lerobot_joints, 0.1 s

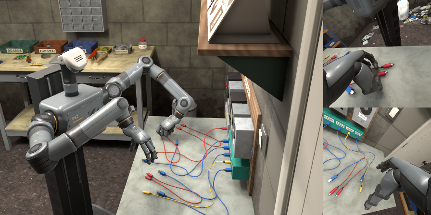R joints 79 58 -48 112 -113 95 -114, 503 -50 201, 0 0 -100, 100 0 0, 96, tips 17 -13 122, 29 106 123, 6 107 125, -18 107 121. L joints 41 109 -70 104 -46 82 67, 324 381 14, -19 10 -98, 35 94 3, 9, tips 17 -29 107, 26 -64 108, 6 -44 75, -13 -40 67. Torso joints 566. Base. Camera 1256 -959 1002, -52 73 -45, 82 57 -3
{"right_j1.pos": 79.5, "right_j2.pos": 58.3, "right_j3.pos": -48.3, "right_j4.pos": 112.5, "right_j5.pos": -113.1, "right_j6.pos": 95.2, "right_j7.pos": -114.5, "right_grip.pos": 100, "right_thumb_x.pos": 16.8, "right_thumb_y.pos": -12.7, "right_thumb_z.pos": 121.9, "right_index_x.pos": 29.1, "right_index_y.pos": 106.0, "right_index_z.pos": 123.5, "right_middle_x.pos": 5.6, "right_middle_y.pos": 107.0, "right_middle_z.pos": 124.6, "right_ring_x.pos": -18.0, "right_ring_y.pos": 106.8, "right_ring_z.pos": 121.1, "left_j1.pos": 40.7, "left_j2.pos": 108.5, "left_j3.pos": -70.2, "left_j4.pos": 103.9, "left_j5.pos": -46.0, "left_j6.pos": 81.5, "left_j7.pos": 67.2, "left_grip.pos": 9, "left_thumb_x.pos": 17.1, "left_thumb_y.pos": -28.6, "left_thumb_z.pos": 107.5, "left_index_x.pos": 25.5, "left_index_y.pos": -63.9, "left_index_z.pos": 108.5, "left_middle_x.pos": 5.6, "left_middle_y.pos": -43.9, "left_middle_z.pos": 74.6, "left_ring_x.pos": -13.1, "left_ring_y.pos": -40.1, "left_ring_z.pos": 66.9, "t1.pos": 565.5, "forward.pos": 0.0, "left.pos": 0.0, "turn_left.pos": 0.0}

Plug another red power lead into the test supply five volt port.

{"right_j1.pos": 79.5, "right_j2.pos": 58.3, "right_j3.pos": -48.3, "right_j4.pos": 112.5, "right_j5.pos": -113.1, "right_j6.pos": 95.2, "right_j7.pos": -114.5, "right_grip.pos": 100, "right_thumb_x.pos": 16.8, "right_thumb_y.pos": -12.7, "right_thumb_z.pos": 121.9, "right_index_x.pos": 29.1, "right_index_y.pos": 105.9, "right_index_z.pos": 123.5, "right_middle_x.pos": 5.6, "right_middle_y.pos": 107.0, "right_middle_z.pos": 124.6, "right_ring_x.pos": -18.0, "right_ring_y.pos": 106.8, "right_ring_z.pos": 121.1, "left_j1.pos": 40.3, "left_j2.pos": 108.2, "left_j3.pos": -70.5, "left_j4.pos": 103.7, "left_j5.pos": -46.1, "left_j6.pos": 80.8, "left_j7.pos": 67.1, "left_grip.pos": 9, "left_thumb_x.pos": 17.0, "left_thumb_y.pos": -28.4, "left_thumb_z.pos": 107.5, "left_index_x.pos": 25.3, "left_index_y.pos": -64.0, "left_index_z.pos": 108.5, "left_middle_x.pos": 5.6, "left_middle_y.pos": -44.0, "left_middle_z.pos": 74.5, "left_ring_x.pos": -13.1, "left_ring_y.pos": -40.1, "left_ring_z.pos": 66.3, "t1.pos": 565.5, "forward.pos": 0.0, "left.pos": 0.0, "turn_left.pos": 0.0}
